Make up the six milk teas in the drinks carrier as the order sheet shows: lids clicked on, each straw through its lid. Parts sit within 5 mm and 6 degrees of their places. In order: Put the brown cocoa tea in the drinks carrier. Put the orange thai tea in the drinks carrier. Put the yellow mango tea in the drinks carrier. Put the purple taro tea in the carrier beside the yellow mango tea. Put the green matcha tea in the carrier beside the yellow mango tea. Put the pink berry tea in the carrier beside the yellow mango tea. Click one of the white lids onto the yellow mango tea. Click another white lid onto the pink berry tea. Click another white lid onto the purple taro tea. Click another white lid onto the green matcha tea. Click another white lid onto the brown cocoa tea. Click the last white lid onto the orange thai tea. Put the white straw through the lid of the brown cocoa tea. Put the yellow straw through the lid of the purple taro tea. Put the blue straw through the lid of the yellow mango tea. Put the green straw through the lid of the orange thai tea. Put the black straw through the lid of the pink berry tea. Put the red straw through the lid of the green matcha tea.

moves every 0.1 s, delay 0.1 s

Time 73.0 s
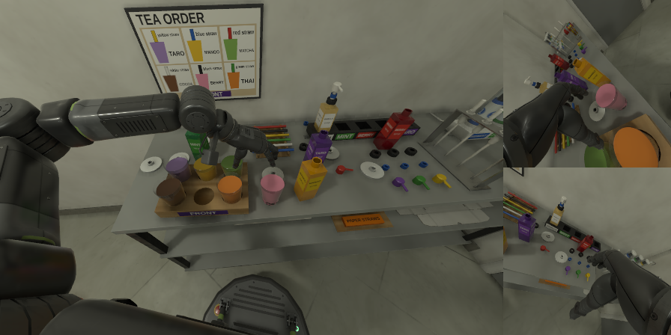C549 R621540299500600500517500599096t515488623i521606624m504606625r487607622l472604602e631525206 L500591333502599516401504490096t515508624i524397625m506398625r490460566l478461560e400543309 E510545

L518499489504519501500
L519501490504518501500
L520505491504517501500
L518509492503515501500e519504510
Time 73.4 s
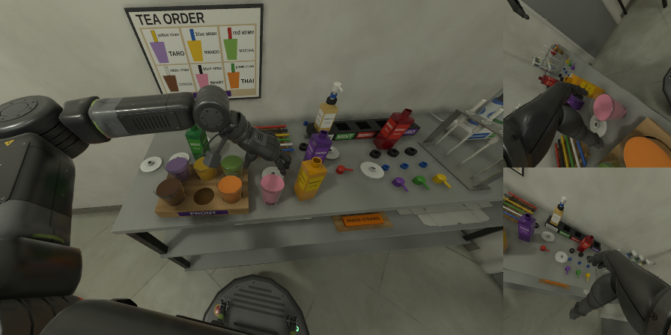C549 R621540299500600500517500599096t515488623i521606624m504606625r487607622l472604602e631525206 L509590328506598521402502519096t515508624i524397625m506398625r490460566l478461560e406544313 E510545

L511515495502510500500e512505506
L504518498501505500500
L500513499
hold
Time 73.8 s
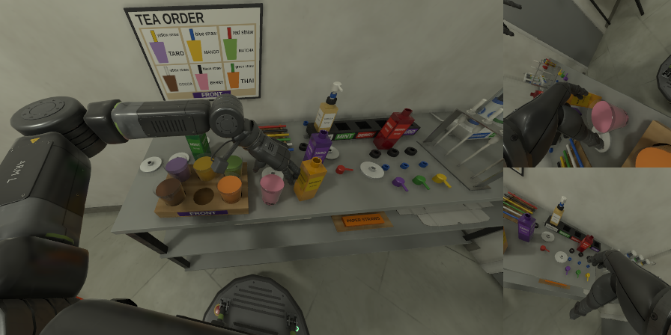C549 R621540299500600500517500599096t515488623i521606624m504606625r487607622l472604602e631524205 L514595326508597523406500534096t515508624i524397625m506398625r490460566l478461560e411546316 E510545

L499500500
hold
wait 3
L498499500
hold
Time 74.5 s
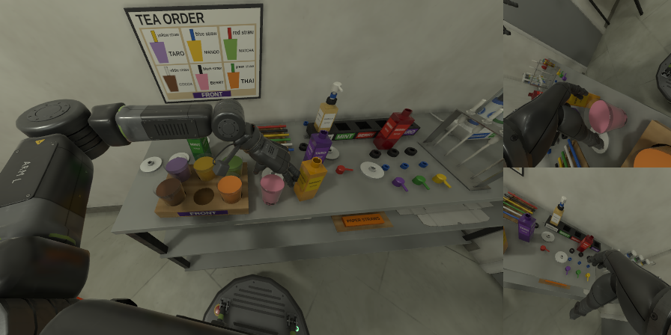C549 R621540299500600500517500599096t515488623i521606624m504606625r487607622l472604602e631524206 L515598326508597523406500534096t515508624i524397625m506398625r490460566l478461560e412547316 E510545

hold
hold
L499504500
L499510500
L499513500
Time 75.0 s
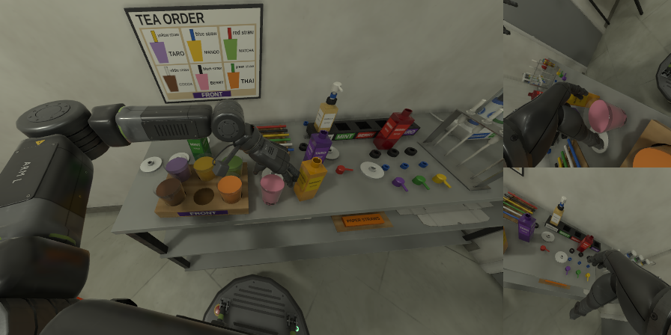C549 R621540299500600500517500599096t515488623i521606624m504606625r487607622l472604602e631524206 L514599327508597523406500534096t515508624i524397625m506398625r490460566l478461560e412548316 E510545

L499513500
L500513499
L499512499
L499507500
